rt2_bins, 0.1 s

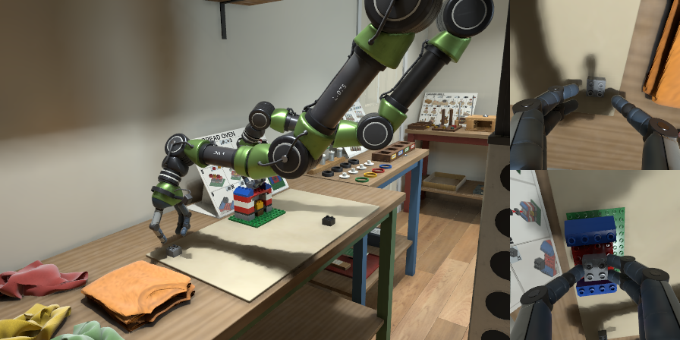R 644 19 932, -6 0 -100, -100 1 6, 26, tips 0 -21 145, 12 22 147, -12 22 147. L 644 370 871, 0 -3 -100, -2 100 -3, 43, tips 0 31 145, 12 -30 146, -12 -29 146. Base. Camera -192 996 1317, 62 -74 -26, -77 -63 -4

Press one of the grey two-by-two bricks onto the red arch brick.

0 128 128 128 128 128 128 233 128 128 128 128 128 128 128 128 128 128 128 128 128 128 128 168 128 128 128 128 128 128 128 128 128 128 128 128
